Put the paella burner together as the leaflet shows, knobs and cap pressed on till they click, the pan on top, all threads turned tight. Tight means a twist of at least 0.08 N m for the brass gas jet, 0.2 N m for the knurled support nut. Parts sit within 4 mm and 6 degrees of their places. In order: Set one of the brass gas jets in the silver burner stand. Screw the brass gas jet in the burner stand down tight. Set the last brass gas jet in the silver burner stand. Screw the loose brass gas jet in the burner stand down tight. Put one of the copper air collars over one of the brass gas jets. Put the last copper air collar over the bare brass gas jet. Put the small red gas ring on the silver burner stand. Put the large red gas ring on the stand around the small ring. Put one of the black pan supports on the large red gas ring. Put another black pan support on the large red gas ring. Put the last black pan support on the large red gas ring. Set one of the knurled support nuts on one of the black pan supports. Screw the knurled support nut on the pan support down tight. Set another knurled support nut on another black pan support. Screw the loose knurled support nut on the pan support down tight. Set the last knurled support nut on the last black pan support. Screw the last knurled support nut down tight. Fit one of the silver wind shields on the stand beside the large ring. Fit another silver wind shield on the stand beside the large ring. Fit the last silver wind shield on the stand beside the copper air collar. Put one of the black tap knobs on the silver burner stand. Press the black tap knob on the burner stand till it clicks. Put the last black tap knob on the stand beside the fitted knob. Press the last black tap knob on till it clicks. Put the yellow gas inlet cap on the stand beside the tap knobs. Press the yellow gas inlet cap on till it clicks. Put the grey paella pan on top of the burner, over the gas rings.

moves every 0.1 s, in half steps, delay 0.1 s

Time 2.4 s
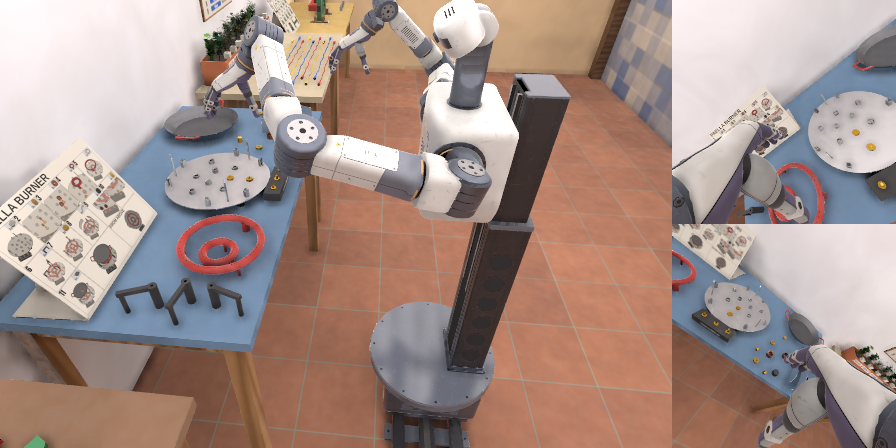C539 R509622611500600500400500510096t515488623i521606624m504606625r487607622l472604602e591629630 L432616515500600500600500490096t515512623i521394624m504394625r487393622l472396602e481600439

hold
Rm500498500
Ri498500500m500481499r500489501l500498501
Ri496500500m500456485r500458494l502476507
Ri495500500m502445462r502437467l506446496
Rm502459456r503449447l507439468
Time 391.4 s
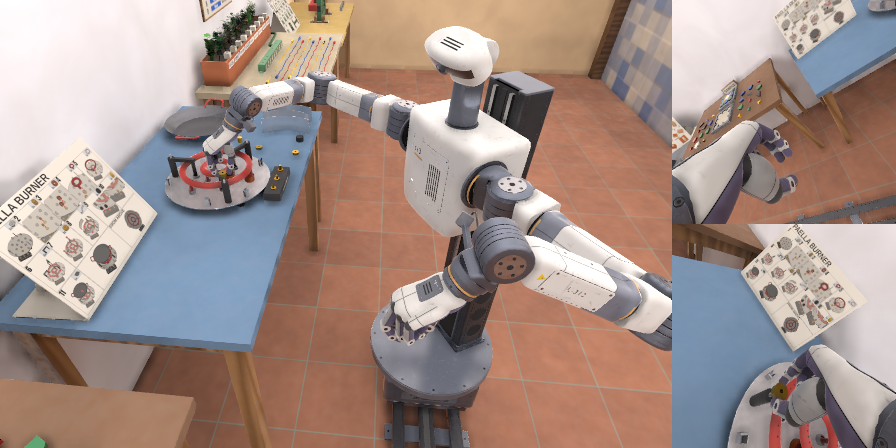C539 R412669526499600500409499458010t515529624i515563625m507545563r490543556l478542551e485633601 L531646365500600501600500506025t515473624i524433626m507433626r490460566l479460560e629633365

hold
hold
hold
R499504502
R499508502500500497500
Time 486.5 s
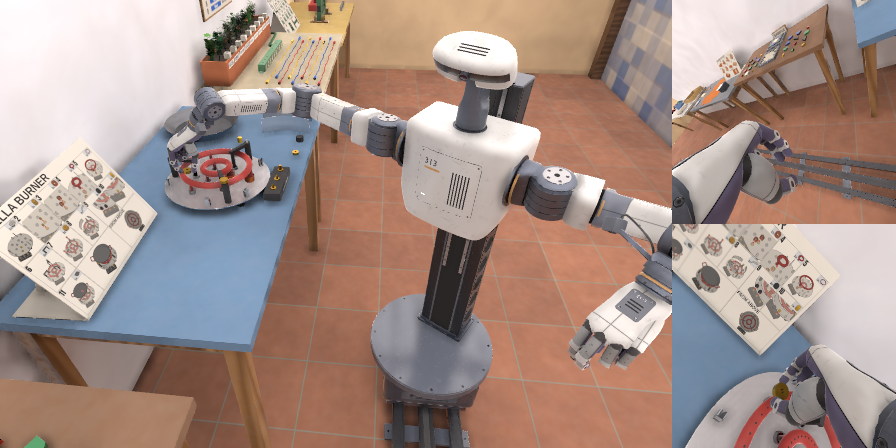C539 R383669523500600500401500484011t515529625i515565625m506544565r490543557l478541552e470637579 L607647355499600501583500555025t515473624i524433626m507433626r490460566l479460560e692633405

hold
hold
hold
hold
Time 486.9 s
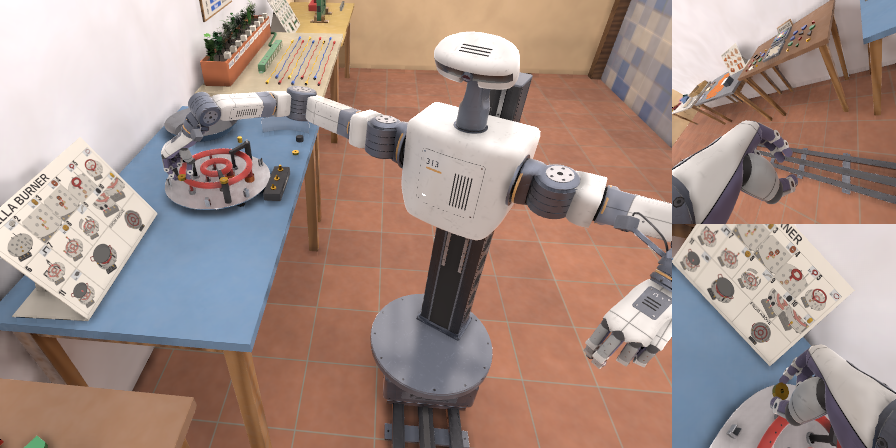C539 R383669522500600500402500483011t515529625i515565625m506544565r490543557l478541552e469637578 L608647355499600501583500556025t515473624i524433626m507433626r490460566l479460560e693633406

hold
R492498514500510500500
R483498529500522500500
R474498543500532500500
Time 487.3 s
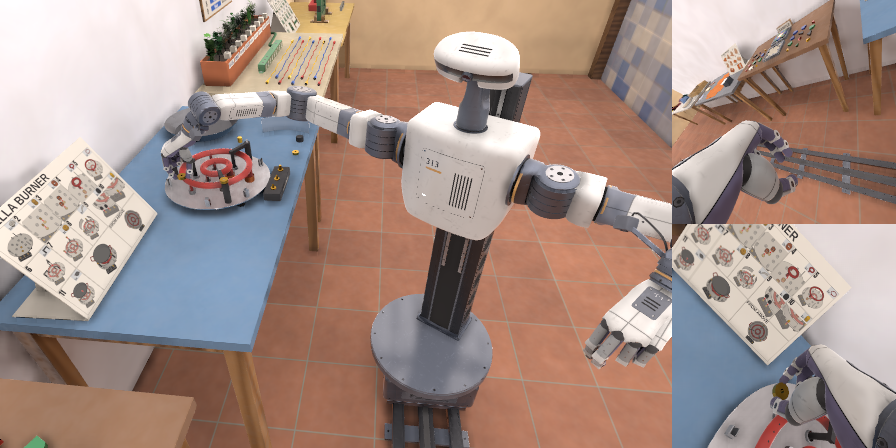C539 R380669525500600500400500492011t515529625i515565625m506544565r490543557l478541552e469637578 L608647355499600501583500556025t515473624i524433626m507433626r490460566l479460560e693633406

R472496547500534500500
R471494548500536500500
R472494549500536500500
R472496549502536501500
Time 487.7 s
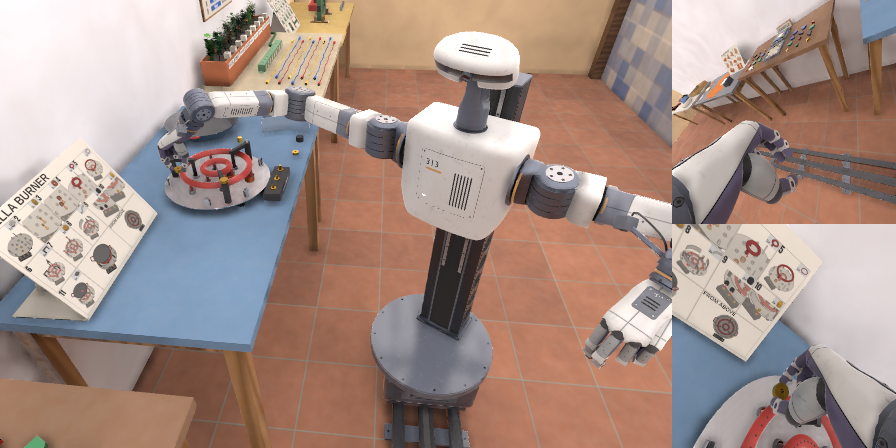C539 R376668534500600500401501514011t515529625i515565625m506544565r490543557l478541552e468636576 L608647355499600501583500556025t515473624i524433626m507433626r490460566l479460560e693633406

R470498550502536501500
R471498548500536500500
R471496548500536500500
R472494549500536500500
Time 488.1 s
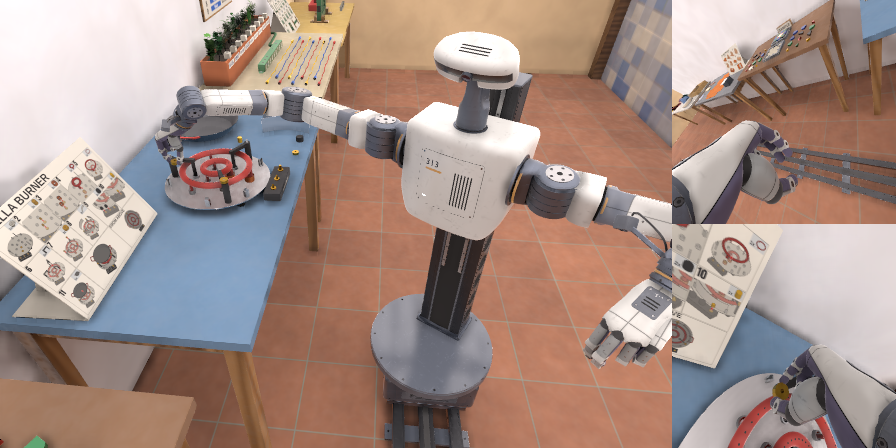C539 R370667544500600500408501539011t515529625i515565625m506544565r490543557l478541552e465636573 L608647355499600501583500556025t515473624i524433626m507433626r490460566l479460560e693633406

R471496548502536501500
R471496548502536501500t500506498
R470496550502536501500
R471496548500536500500
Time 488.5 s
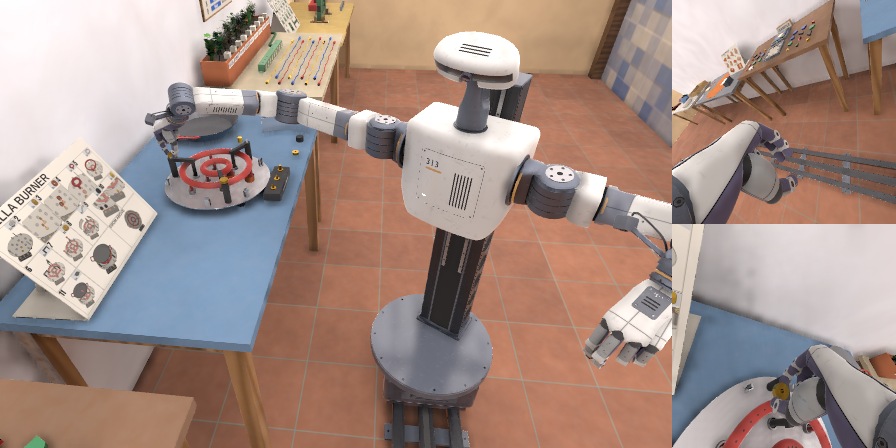C539 R363666556500600500423500564011t515529624i515565625m506544565r490543558l478541552e461635567 L608647355499600501583500556025t515473624i524433626m507433626r490460566l479460560e693633406

R472500547500536500500
R478508539502530501500t500508498i501493498
R484518528502520501500t500509498i501491498m500501499r499500499
R491514516502510501500t500508498i501493498l500501499
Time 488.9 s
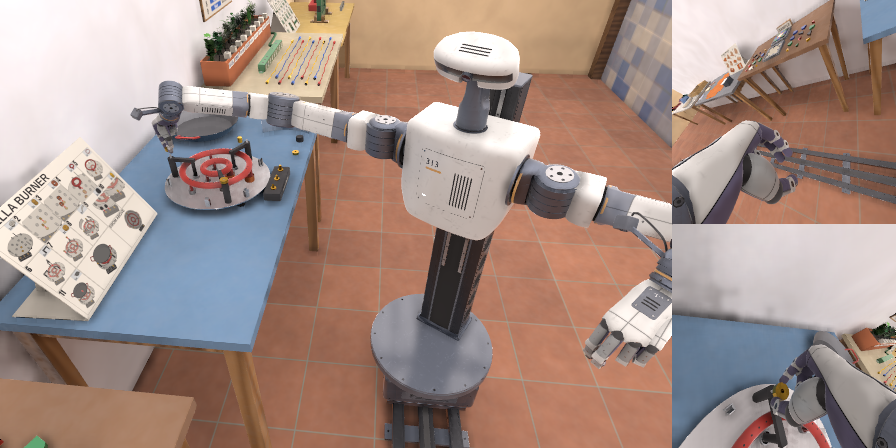C539 R359668563500600500436500577010t515529624i515565625m506545564r490542557l478541552e457635560 L608647355499600501583500556025t515473624i524433626m507433626r490460566l479460560e693633406

R496506505t500506499i500494499
Ri501494499m500500501
Rr500500501l501499501
hold
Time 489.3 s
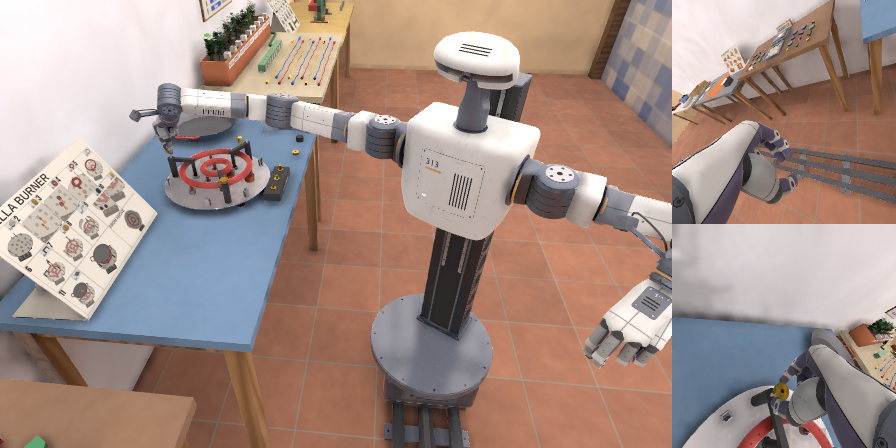C539 R359669563500600500436500577011t515529624i515565626m506545564r490542557l478541552e456635560 L608647355499600501583500556025t515473624i524433626m507433626r490460566l479460560e693633406

R500502500
R500506500500500497500
R500510500
R498510499
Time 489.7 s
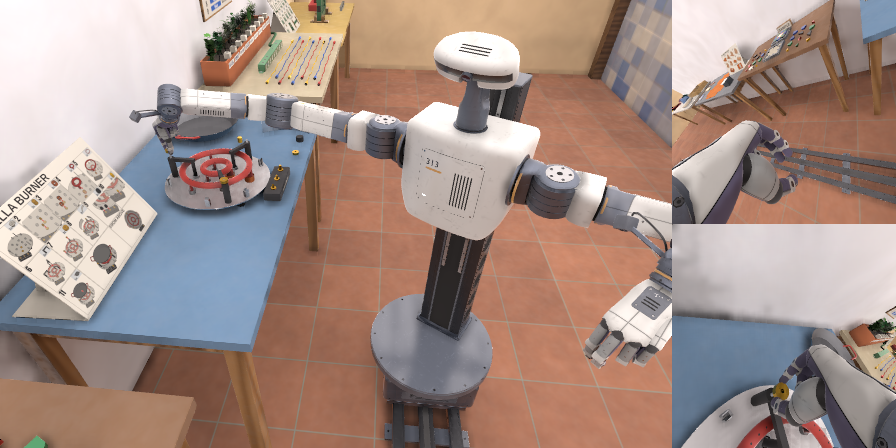C539 R359670563501600500436501577011t514529624i515565626m506545565r490542558l479541553e456635559 L608647355499600501583500556025t515473624i524433626m507433626r490460566l479460560e693633406

R500508500
R500508500
R500508500
R500508500
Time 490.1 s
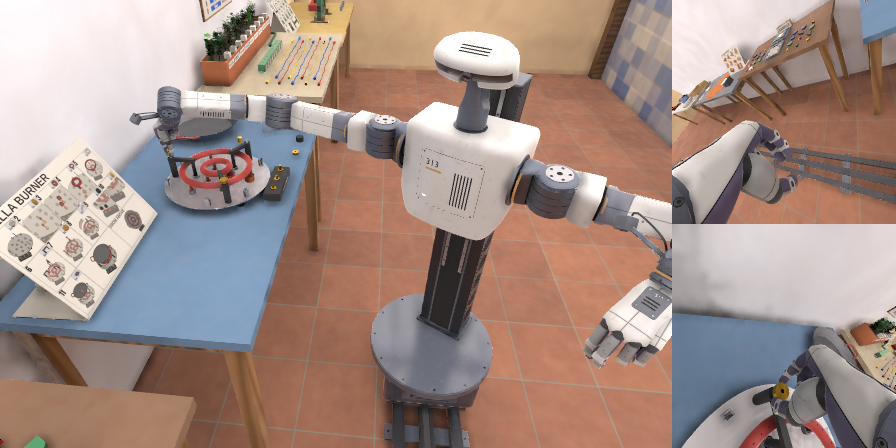C539 R359672563501600500436501577011t514529624i515565626m506545565r490542558l479541553e456635559 L608647355499600501583500556025t515473624i524433626m507433626r490460566l479460560e693633406

R500510500
R500510500
R500508500t501506498
hold
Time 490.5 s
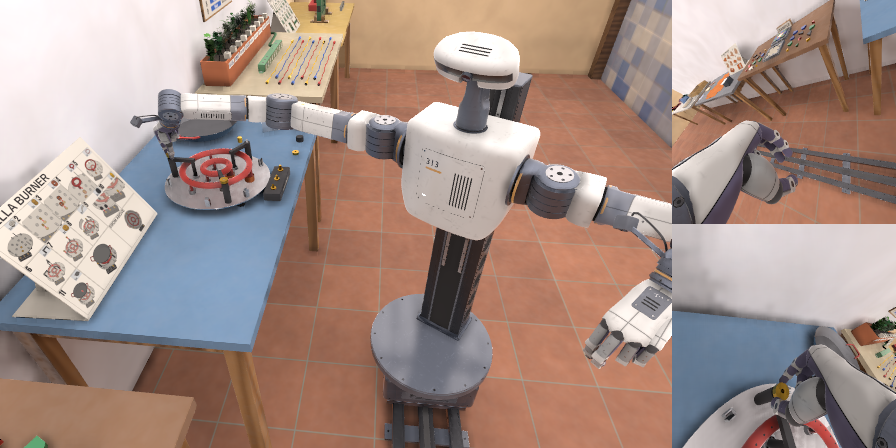C539 R359673563501600500436500577011t515529624i515565626m506545565r490542558l479541553e456635560 L608647355499600501583500556025t515473624i524433626m507433626r490460566l479460560e693633406

Rt502507498
Rt502508498i501492498r500500499
Rt502510498i501491498m500500499l500501499
Rt501508498i501492498
Rt500502499i500498499l501500500
Rt500498500i500501500m500500501r500500501l500499501
Rt500497500i500503500m500500501
R500502500
hold
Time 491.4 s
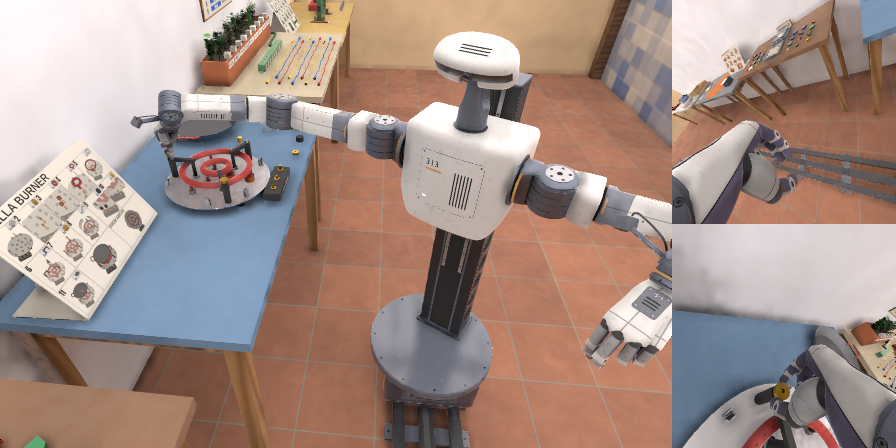C539 R359674563501600500436501577014t515527624i516568625m506545565r490542558l478541553e456635560 L608647355499600501583500556025t515473624i524433626m507433626r490460566l479460560e693633406

Ri500501500m500500502r500499501l501500501
R502498501t500499500m500499505r500500502
R503496502m500499507r500500502l500500502
Rm500499506r500497504l501498503
Rr500497504l501498503
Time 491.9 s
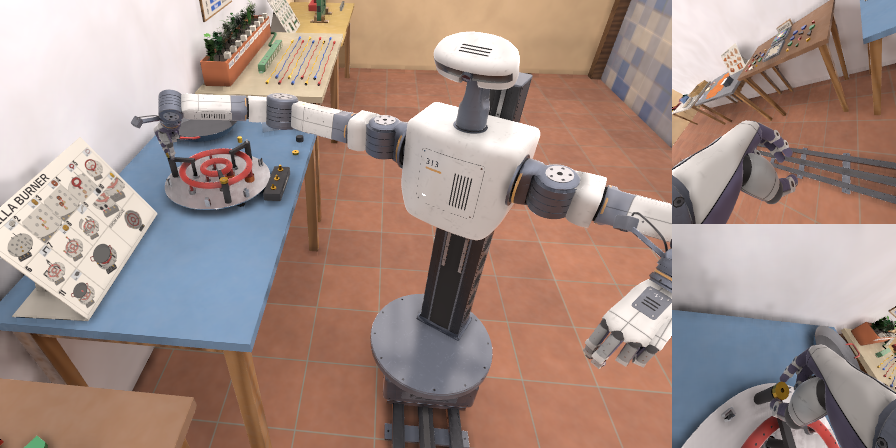C539 R359673564501600500436501577015t515526624i516568625m506544570r490542560l478540554e457635560 L608647355499600501583500556025t515473624i524433626m507433626r490460566l479460560e693633406

Rm500500502l501499503
Rm500500502r500500502
Rl500500502
Rt500503501i500495500r500501502l500500502
Rr500501502
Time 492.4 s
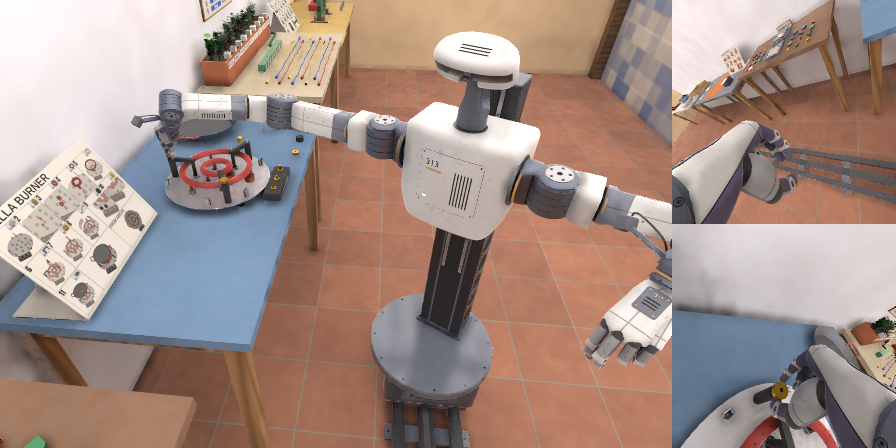C539 R359673564501600500436501577015t515526624i516568626m506543574r490539564l479539558e457635560 L608647355499600501583500556025t515473624i524433626m507433626r490460566l479460560e693633406

Rt500504500i500495500
Rt500501499i500498499
Rt500506498i500494498m500500499r500500499l500500499
Rt500509498i501490497m500500497r500500497l501500497
R500500500
Rm500500497r500500497l501501497
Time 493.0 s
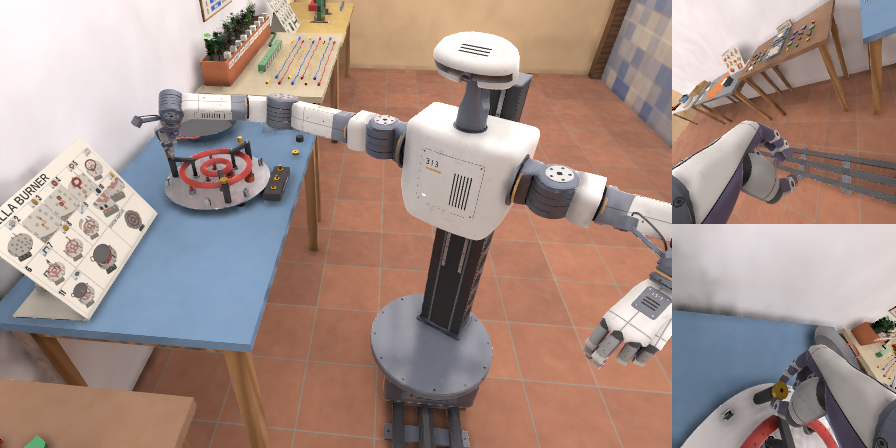C539 R359673564501600500436501577011t515529624i515565625m506543572r490540564l479539557e456635560 L608647355499600501583500556025t515473624i524433626m507433626r490460566l479460560e693633406

Rm500500497r500500497l501501497
Rm500500497
Rm500500497r500500497l500500498
hold
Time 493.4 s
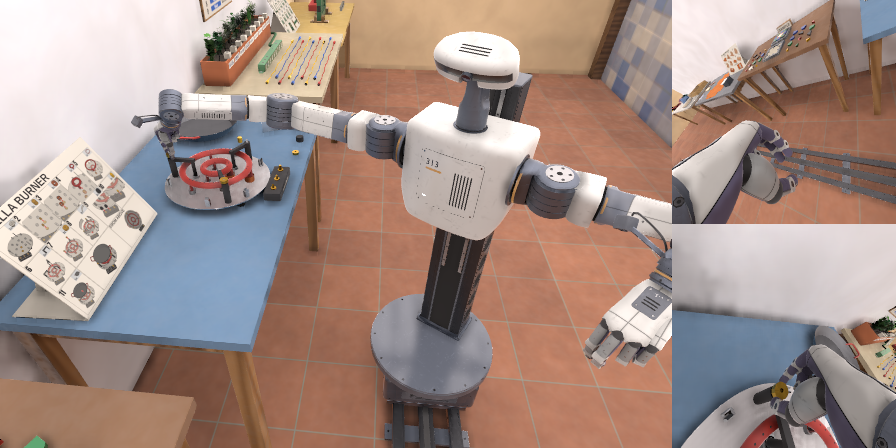C539 R359673564501600500436501577011t515529624i515565625m507543567r490540560l479540554e456635560 L608647355499600501583500556025t515473624i524433626m507433626r490460566l479460560e693633406

Rm500500497r500501497l500500498
hold
Rm500500497r500501498l500501498
hold
hold
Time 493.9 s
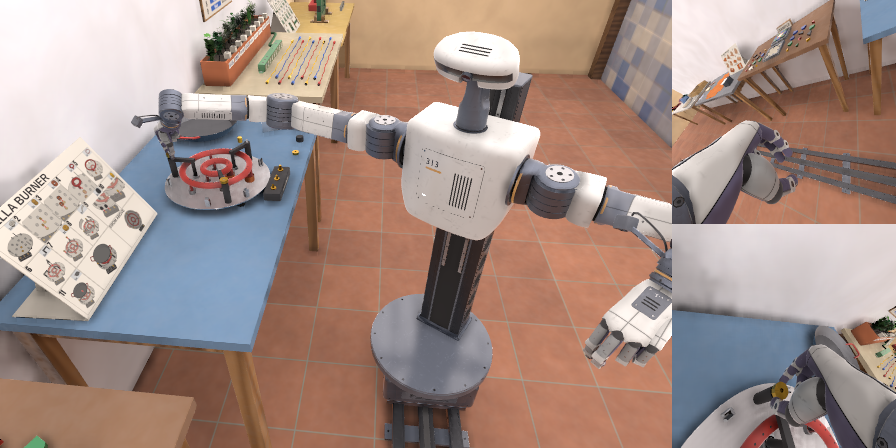C539 R359673564501600500436501577011t515529624i515565625m507544563r490542556l478541551e456635560 L608647355499600501583500556025t515473624i524433626m507433626r490460566l479460560e693633406

Rm500501499r499501499l500501499
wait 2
Rt501504499i501496499m500499502r500499502l500499501
Rt500496500i500504500m500499503l500499502
Rt498495500i501505500m500499503r501499503l501499503
Rt493497500i507503500m500500503r500500503
Rt487502500i512498500l501500502
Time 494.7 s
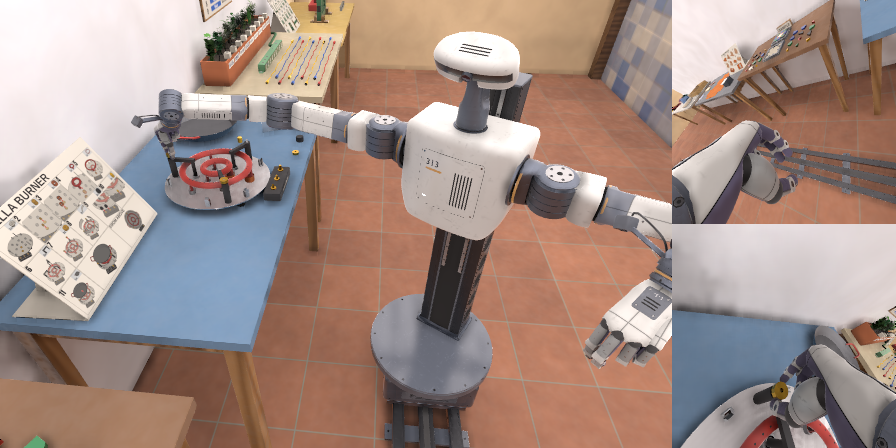C539 R359673564501600500436501577017t513525624i518569625m507543567r490540560l479540554e456635560 L608647355499600501583500556025t515473624i524433626m507433626r490460566l479460560e693633406

Rt485507500i514493500m500500502r500500502
Rt490508500i510492500
Rt498509500i503492499m500500501l500500501
Rt505510499i496490498m500500501r500500501
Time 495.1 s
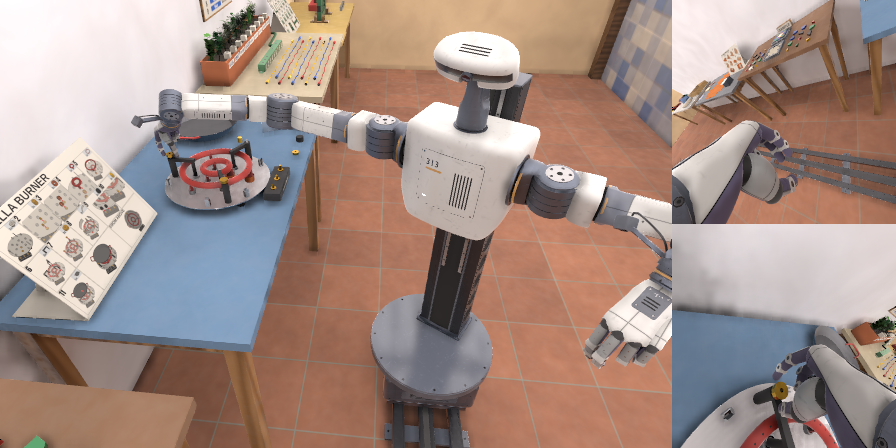C539 R359673564501600500436501577007t499531625i532562625m507543569r490540561l479540555e456635560 L608647355499600501583500556025t515473624i524433626m507433626r490460566l479460560e693633406

Rt508511499i493490497
Rt509506500i495494499m500500501
Rt509505500r500500501
Rt510505499i496495498m500500501l501499501
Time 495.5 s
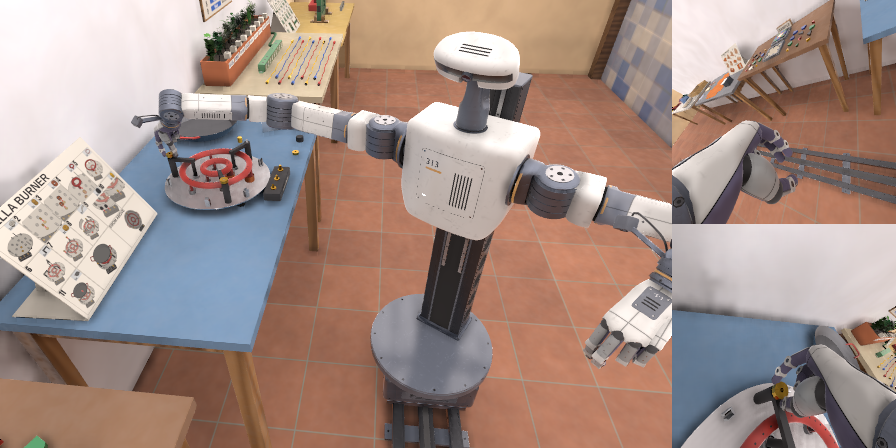C539 R359673564501600500436500577002t502534625i528559625m507543570r490540562l478540556e456635560 L608647355499600501583500556025t515473624i524433626m507433626r490460566l479460560e693633406

Rt510505498i494495497
Rt511506498i493495497
Rt511507497i493494497
Rt511508498i494493498
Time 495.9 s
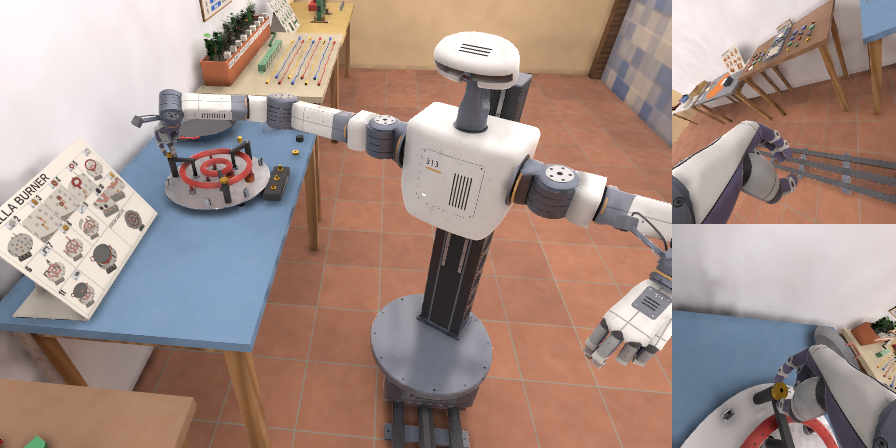C539 R359673564501600500436501577007t508530625i523562625m507543570r490540563l479539556e457635560 L608647355499600501583500556025t515473624i524433626m507433626r490460566l479460560e693633406

Rt509509497i495492497
Rt508510498i497492498
Rt503499500i497502500
Rt502496500i499505500
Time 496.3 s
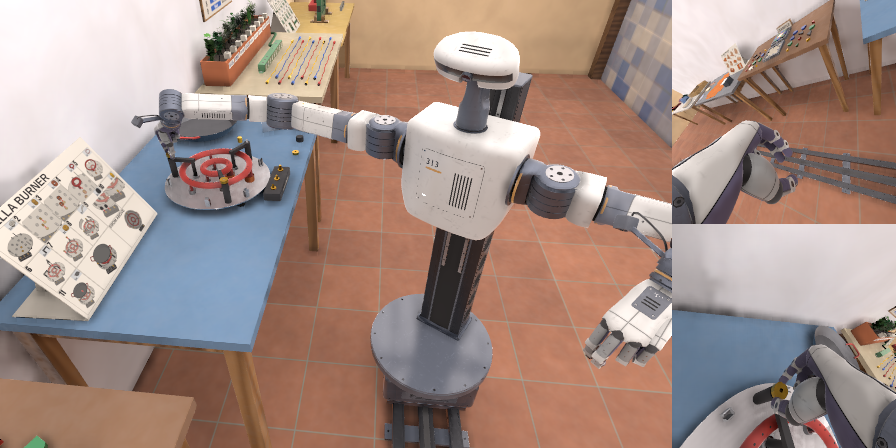C539 R359673564501600500436500577010t516529625i515564625m507543570r490540563l479539556e457635560 L608647355499600501583500556025t515473624i524433626m507433626r490460566l479460560e693633406

Rt501495500i499506500
Rt496496500i504504500
Rt488500500i510500500
Rt484505500i515495500
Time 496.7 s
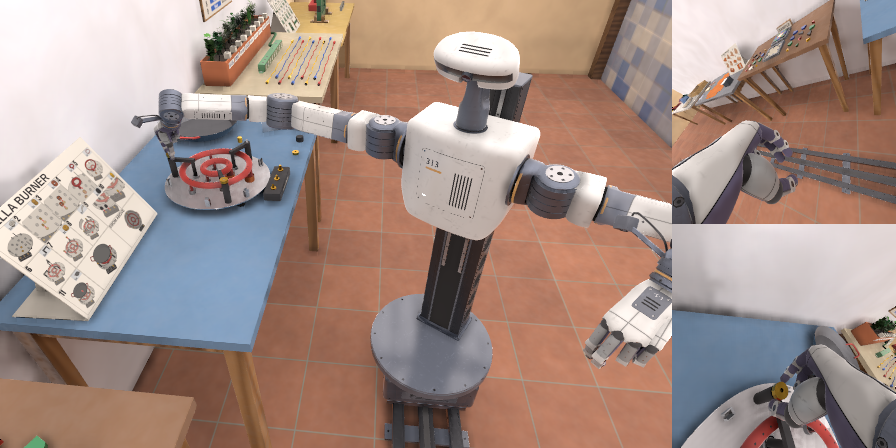C539 R359673564501600500436501577017t512524625i519569625m507543570r490540563l479539556e456635560 L608647355499600501583500556025t515473624i524433626m507433626r490460566l479460560e693633406

Rt485508500i513492500
Rt494509499i506492499
Rt503510499i499491498
Rt508511499i494489498
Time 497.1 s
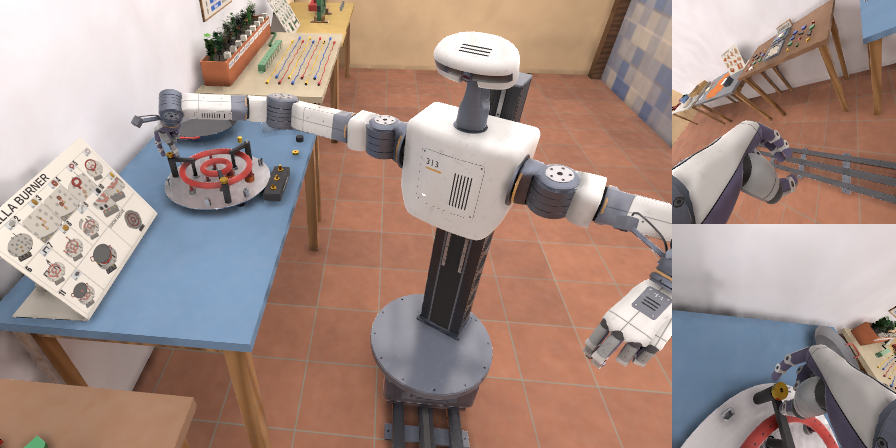C539 R359673564501600500436501577005t499533625i531561625m507543570r490540563l479539556e456635560 L608647355499600501583500556025t515473624i524433626m507433626r490460566l479460560e693633406

Rt509506500i495492499m500500501
Ri496495499
Rt508505499i495495498
Rt509505499i494496498
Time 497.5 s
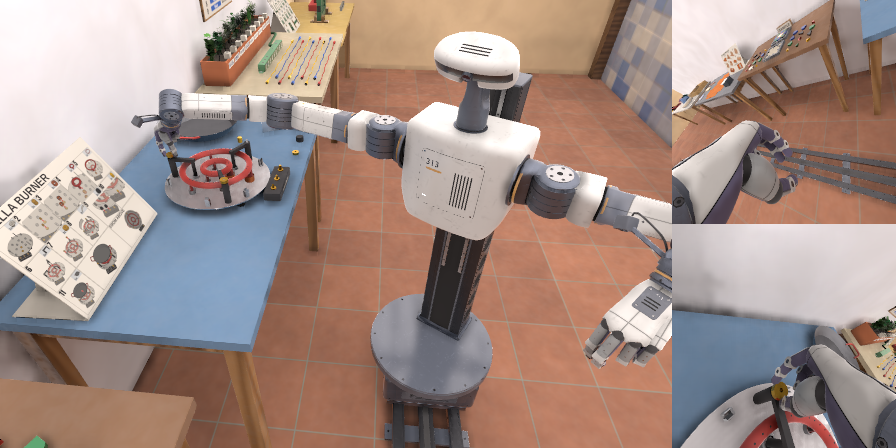C539 R359673564501600500436500577001t503534625i527559625m507543571r490540563l479539556e457635560 L608647355499600501583500556025t515473624i524433626m507433626r490460566l479460560e693633406

Rt510505498i494496497
Rt511506498i494495497
Rt511507497i494494497
Rt511508498i494493498
